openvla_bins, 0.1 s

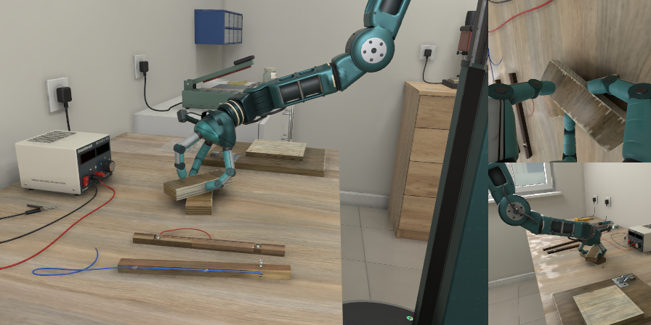R -110 39 856, -42 90 -5, 65 34 68, 54, tips 0 -32 143, 32 18 142, -32 19 141. Camera 349, 3 -95 -31

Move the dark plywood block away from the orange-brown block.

128 128 128 128 128 128 60 128 128 128 129 128 129 127 128 128
